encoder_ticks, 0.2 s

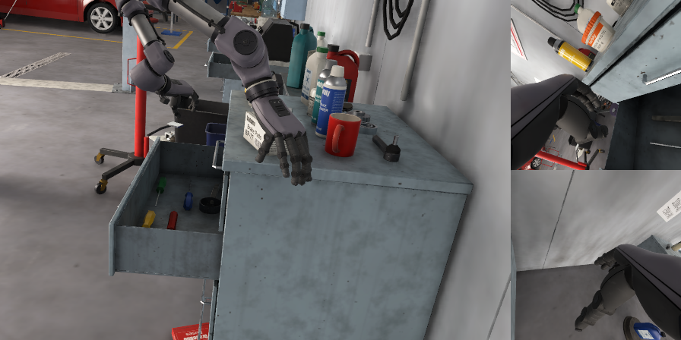R joints 51 -23 11 137 34 -137, 616 94 404, 0 0 -100, 100 0 0, 96, tips 15 -12 123, 26 105 124, 5 106 125, -16 106 122, -40 102 103. L joints -50 3 100 119 78 -71, -46 389 310, -27 42 -87, -17 -91 -38, 38, tips 15 -20 124, 23 -73 126, 5 -74 125, -11 -40 67, -27 -37 60. Torso joints 712. Base. Camera 1159 -610 739, -61 70 -37, 72 68 11
2629,1785,2175,3610,2436,493,96,15,-12,123,26,105,124,5,106,125,-16,106,122,-40,102,103,1478,2084,3180,3400,2933,1238,38,15,-20,124,23,-73,126,5,-74,125,-11,-40,67,-27,-37,60,712,0,0,2048

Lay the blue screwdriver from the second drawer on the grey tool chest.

2653,1784,2136,3599,2426,517,96,15,-12,123,26,105,124,5,106,125,-16,106,122,-40,102,103,1473,2085,3188,3401,2935,1235,38,15,-20,125,23,-73,126,5,-73,125,-11,-40,66,-27,-37,60,704,0,0,2048
